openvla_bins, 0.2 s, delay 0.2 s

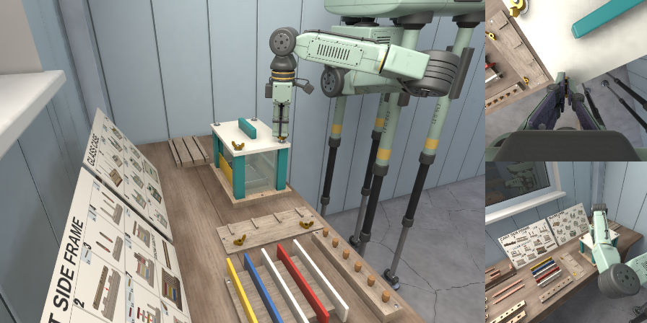R 111 -92 867, 1 89 45, 13 -45 88, 3. Base. Camera 1252, -1 -89 -45

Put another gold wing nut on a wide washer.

128 129 129 128 151 140 0 128 128 128
